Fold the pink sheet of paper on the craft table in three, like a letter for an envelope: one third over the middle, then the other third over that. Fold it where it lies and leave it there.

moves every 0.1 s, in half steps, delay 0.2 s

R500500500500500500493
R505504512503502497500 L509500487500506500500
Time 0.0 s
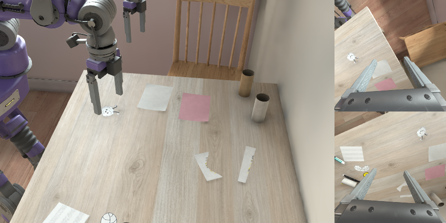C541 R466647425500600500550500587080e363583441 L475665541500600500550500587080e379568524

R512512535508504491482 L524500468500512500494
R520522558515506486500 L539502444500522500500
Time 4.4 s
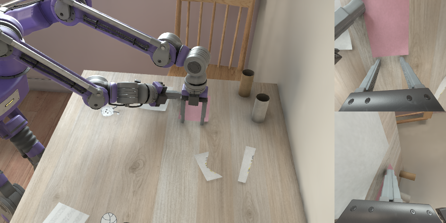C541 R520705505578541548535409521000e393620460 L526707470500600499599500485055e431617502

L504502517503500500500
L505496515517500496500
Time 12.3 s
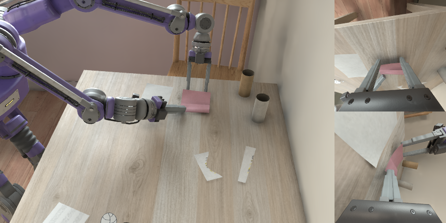C541 R520705486577541548535409522000e392619450 L532704511494589455599500486055e437620530

L501494490
L501498496
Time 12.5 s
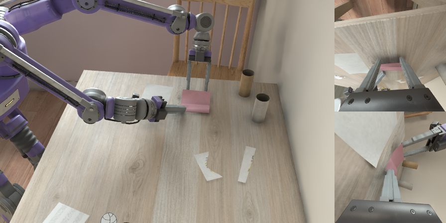C541 R520705486577541548535409522000e392619450 L532704510493585448599500486055e438621532

hold
hold
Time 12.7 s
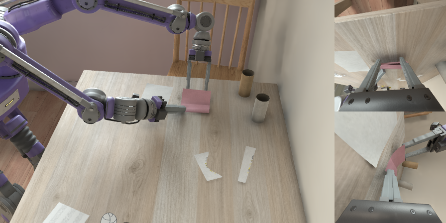C541 R520705486577541548535409522000e392619450 L532702509493584446599500486055e437621532

L498486482515500495500
L496472462531500490500
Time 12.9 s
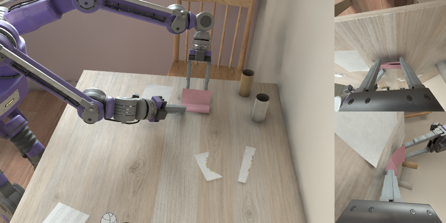C541 R520705486577541548535409522000e392619450 L532702509493584446599500486055e437621532

L493472448538500488500
L494482452539498489500
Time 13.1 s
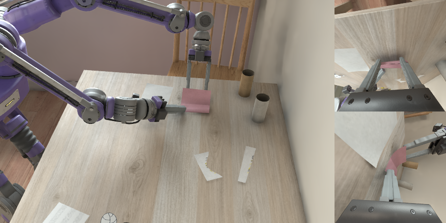C541 R520705486577541548535409522000e392619450 L531700506495588452599499486055e436618531

L495492458539498492500
L496498462540498498500
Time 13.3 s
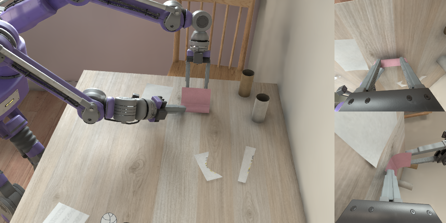C541 R520705486577541548535409522000e392619450 L531697501499594465599496486055e433611525

L497508468540500501500
L499516475538500502500
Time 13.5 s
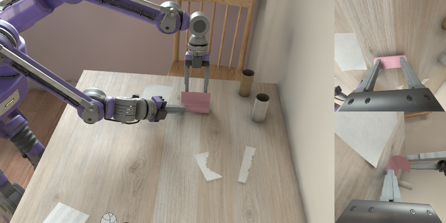C541 R520705486578541548535409522000e392619450 L530697497501598479599496486055e430607520

L501514484524500503500
hold
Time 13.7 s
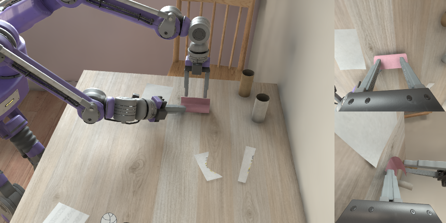C541 R520705486577541548535409522000e392619450 L530697494501599489599498486055e430608515

hold
L500502500
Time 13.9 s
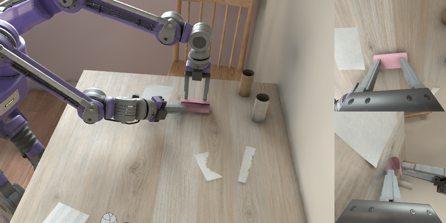C541 R520705486577541548535409521000e392619450 L530699492500600500599500486055e431611511

hold
hold
